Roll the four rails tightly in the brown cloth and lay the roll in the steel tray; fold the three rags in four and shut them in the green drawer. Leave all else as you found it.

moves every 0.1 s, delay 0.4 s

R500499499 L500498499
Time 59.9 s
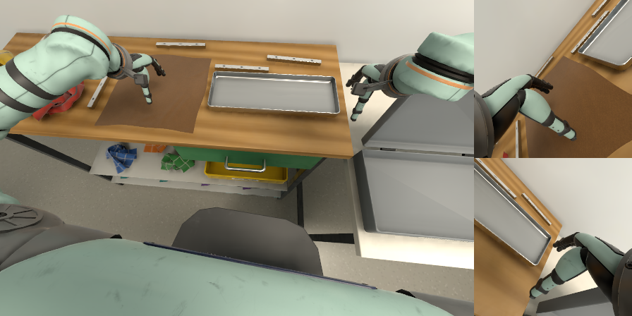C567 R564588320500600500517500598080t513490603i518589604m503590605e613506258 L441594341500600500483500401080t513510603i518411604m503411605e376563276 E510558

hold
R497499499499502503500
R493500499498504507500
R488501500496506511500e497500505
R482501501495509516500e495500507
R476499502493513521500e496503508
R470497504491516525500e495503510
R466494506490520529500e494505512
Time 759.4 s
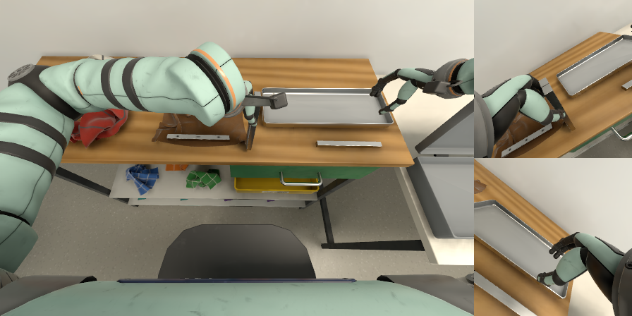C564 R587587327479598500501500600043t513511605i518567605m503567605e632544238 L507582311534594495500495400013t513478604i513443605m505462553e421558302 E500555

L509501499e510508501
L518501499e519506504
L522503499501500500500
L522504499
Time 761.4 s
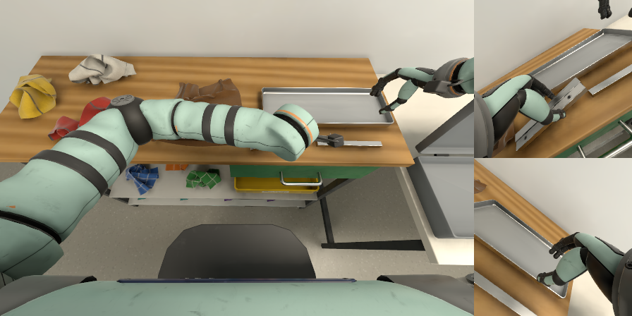C564 R586587327479598500501500600043t513511605i518567605m503567605e632544238 L537604311534594499500499400013t513478604i512443605m505462553e448572300 E500555

hold
hold
hold
hold
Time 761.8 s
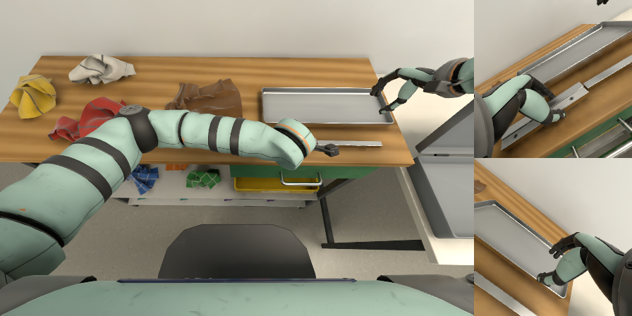C564 R586587327479598500501500600043t513511605i518567605m503567605e632544238 L538611311534594500500499400013t513478604i512443605m505462553e449575298 E500555

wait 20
L499498499
L499499499
L499500499
Lt502474491i504526490
L498498499t500491498i501509498
Lt500501500i499500500
Lt501501500i495499500
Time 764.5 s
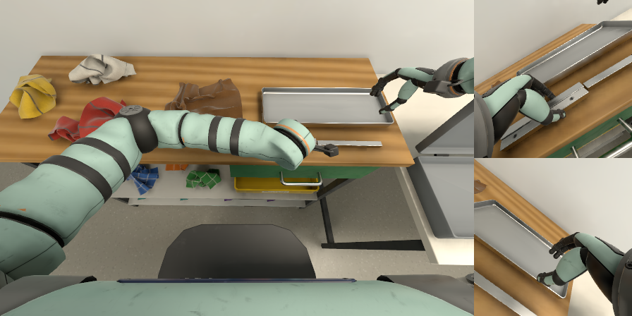C564 R586587327479598500501500600043t513511605i518567605m503567605e632544238 L538611311534594499500499400013t513478604i512443605m505462553e449575298 E500555

Lt503502500i498499500
Lt502502500i499498500
Lt501502499i499498499
Lt501502500i500498499
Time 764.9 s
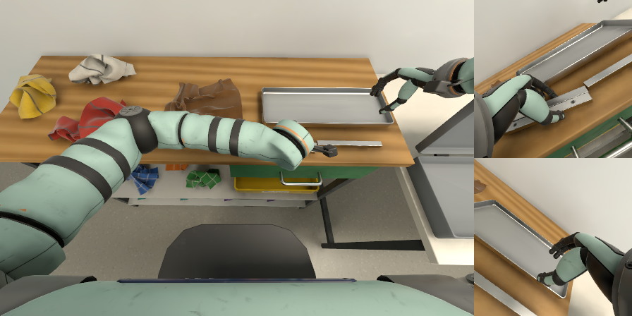C564 R586587327479598500501500600043t513511605i518567605m503567605e632544238 L538612311534594499500499400015t510480604i515442606m505462553e449576298 E500555

Lt500503500i500497500
Lt500508500i500492500m500501504
Lt500506500i500495500m500502506
Lm500501506
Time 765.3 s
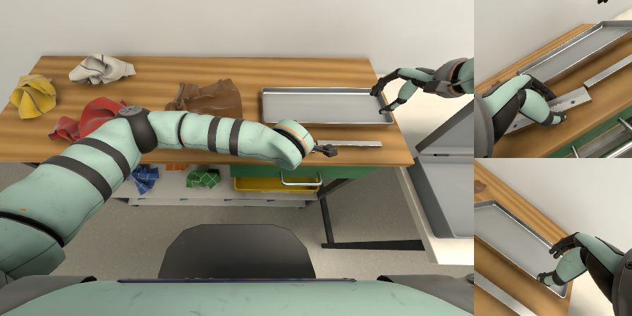C564 R586587327479598500501500600043t513511605i518567605m503567605e632544239 L538611311534594499500500400019t513482604i512439605m505462553e449576298 E500555

Lm500500505
Lm500499504
L499497499t500501500i500499500
L498490499
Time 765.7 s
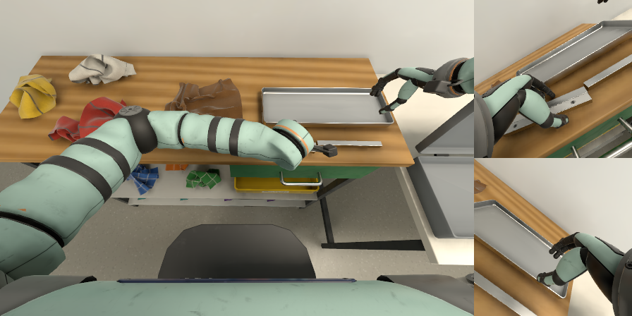C564 R586587327479598500501500600043t513511605i518567605m503567605e632544239 L538612311534594499500499400028t513489604i512433605m505464558e449576298 E500555

L497483499t500502500i500498500
L497480499
L494480500t500501500
L480481509
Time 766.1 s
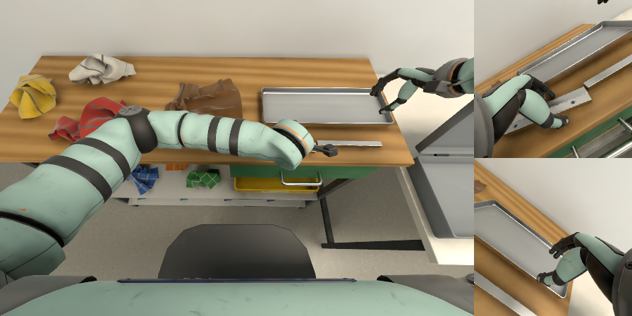C564 R586587327479598500501500600043t513511605i518567605m503567605e632544239 L538611311534594499500499400029t513490604i512432605m505463562e449575298 E500555

L466482518501500501500
L459483522
L459483522500500501500
L459482522
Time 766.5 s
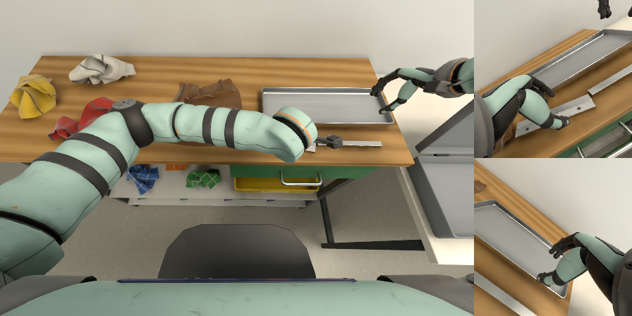C564 R586587327479598500501500600043t513511605i518567605m503567605e632544239 L536603312534594500500500400031t513491604i512431605m505463562e448573300 E500555

L460482522500500501500
L460483523
L459483523500500501500
L459483522
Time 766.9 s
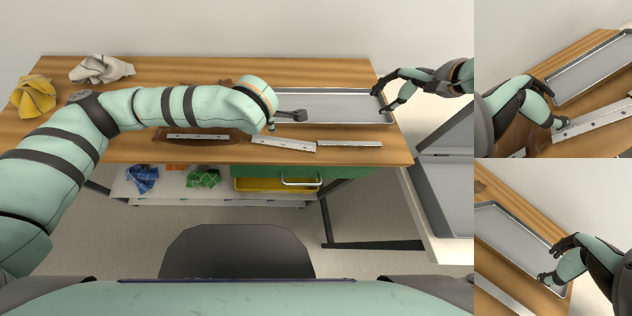C564 R586587327479598500501500600043t513511605i518567605m503567605e632544238 L519596322533594500500500400031t513491604i512431605m505463562e432569301 E500555

L459483522500500501500
L459483523500500502500
L460484522
L462489518500504501500
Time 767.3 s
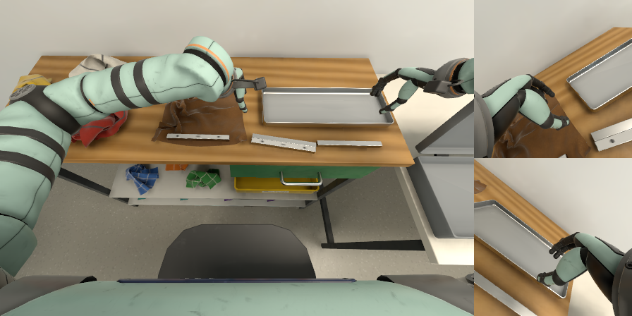C564 R587587327479598500501500600043t513511605i518567605m503567605e632544238 L499588334532595500499500400031t513491604i512431605m505463562e412562298 E500555

L463495516501508502500
L463498515501509502500
L463499514501509502500
L464499514501509502500
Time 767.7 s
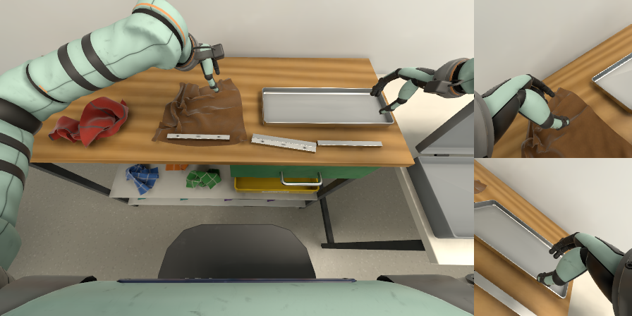C564 R587587327479598500501500600043t513511605i518567605m503567605e632544238 L483582343531595499498500400031t513491604i512431605m505463562e402559295 E500555

L464499514501509503500
L464498514501509503500
L464498514500509502500
L464499514500510502500
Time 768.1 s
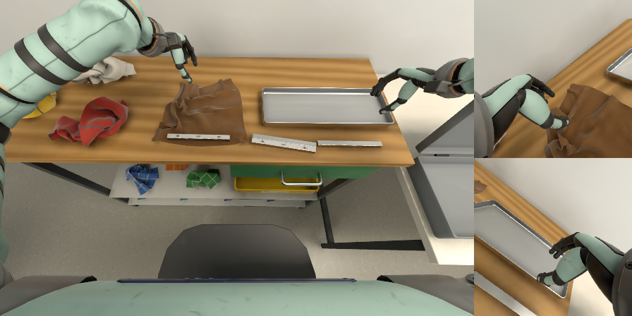C564 R587587327479598500501500600043t513511605i518567605m503567605e632544238 L466582350527596496483501402031t513491604i512431605m505463562e391558287 E500555

L464499514501510503500
L465499514501509503500
L467499513501508502500
L480498508501505501500
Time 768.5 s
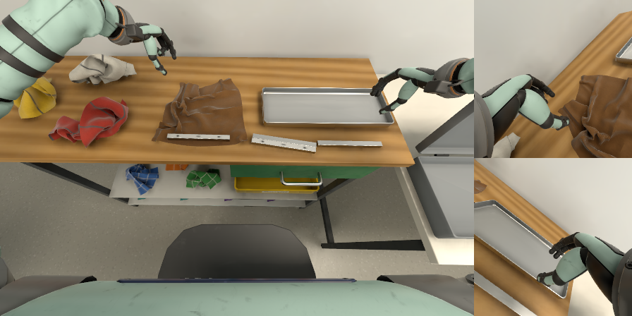C564 R587587327479598500501500600043t513511605i518567605m503567605e632544238 L452582356524597493470500404031t513491604i512431605m505463562e387557284 E500555

hold
L500498499
hold
hold
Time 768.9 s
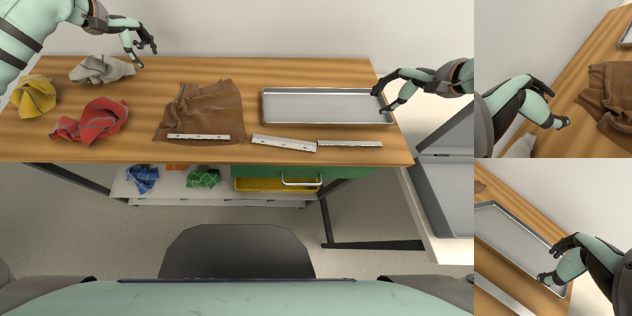C564 R587587327479598500501500600043t513511605i518567605m503567605e632544238 L437582363520598491458500409031t513491604i512431605m505463562e386557282 E500555

hold
L499499498
hold
hold
hold
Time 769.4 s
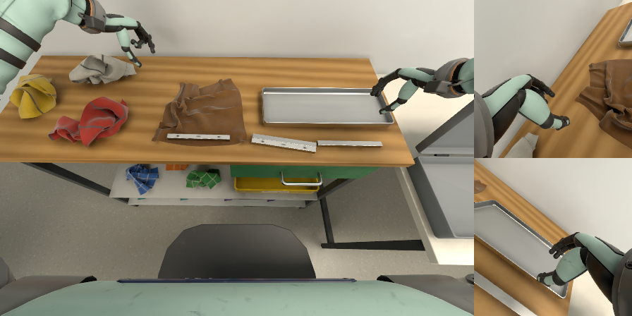C564 R587587327479598500501500600043t513511605i518567605m503567605e632544238 L437582363519598491458500409031t513491604i512431605m505463562e386557282 E500555

Li500499500m500500501
Lt500505501i501494501m499500510
Lt500512501i503489501m499492527
Lt500516499i505484499m498468539
Lt500514498i503489499m499450532
Lt500509498i503491498m499455516
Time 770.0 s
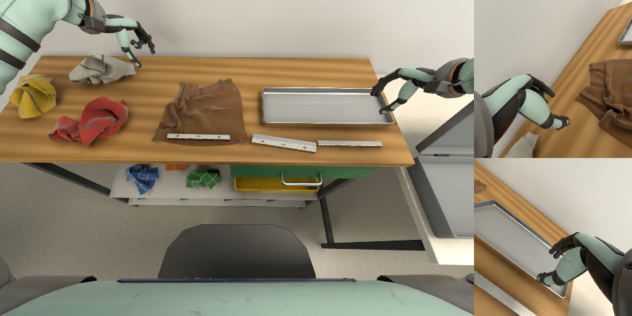C564 R587587327479598500501500600043t513511605i518567605m503567605e632544238 L437582363519598491458500409032t513491604i512430605m505463563e385557282 E500555

Lm500477502
Lm500490499
hold
hold
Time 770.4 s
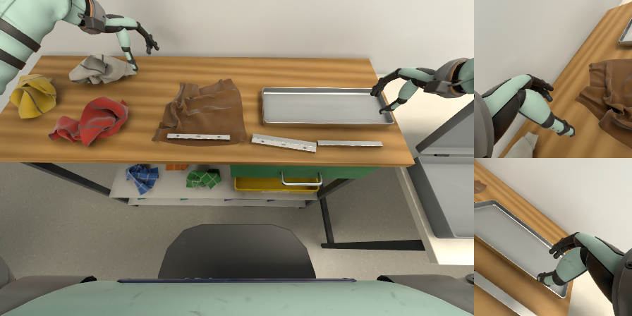C564 R587587327479598500501500600043t513511605i518567605m503567605e632544238 L437582363519598491458500409079t512509604i517413605m503420606e385557282 E500555

B500501500
B504508500
B510522499
B515535498
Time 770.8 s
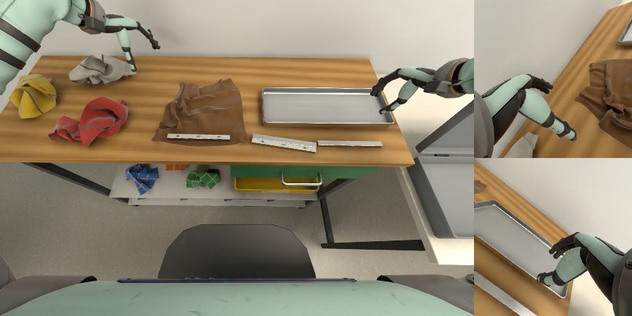C564 R587587327479598500501500600043t513511605i518567605m503567605e632544238 L437582363519598491458500409080t512511603i518411604m503411605e385557282 E500555

B519544498
B520547499
B519545499
B516536499
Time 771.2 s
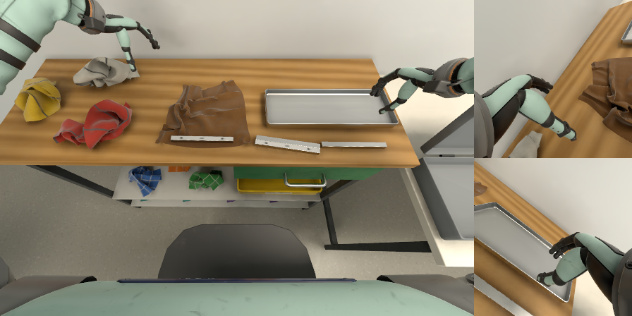C564 R585587328479598500501500600043t513511605i518567605m503567605e630545240 L435581363519598492458500409080t512511603i518411604m503410605e383557283 E500555

B510523499
hold
hold
hold
